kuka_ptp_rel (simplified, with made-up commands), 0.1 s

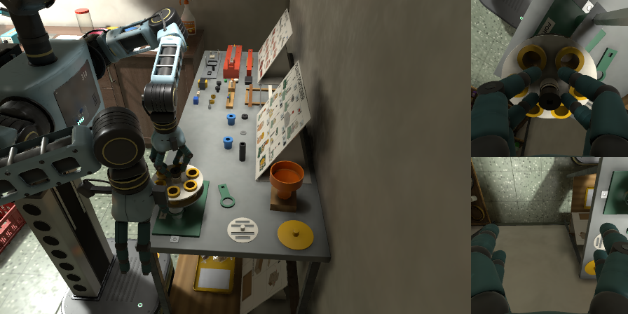R joints -15 107 30 106 -70 99 114, 404 -401 1147, 0 0 -100, 0 100 0, 112, tips 19 -66 131, 19 66 131, -19 66 131, -19 -66 131. L joints 111 0 -104 93 -69 76 123, 370 -87 1034, 0 1 -100, 81 58 0, 18, tips 19 17 131, 19 -17 131, -19 -21 131, -19 22 131. Torso joints 739. Base. Camera 588 -749 1631, -5 77 -64, 100 6 0

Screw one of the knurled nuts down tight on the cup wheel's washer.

L: PTP_REL {A1 -0.02, A2 -0.07, A3 0.00, A4 -0.07, A5 -0.01, A6 0.00, A7 0.00}
L: GRIP(5.1)
L: SET_thumb({thumb_x 0.4, thumb_y -4.6, thumb_z -1.6})
L: SET_index({index_x 0.0, index_y 7.0, index_z -2.5})
L: SET_middle({middle_x 0.0, middle_y 7.4, middle_z -2.1})
L: SET_ring({ring_x 0.0, ring_y -7.6, ring_z -2.1})
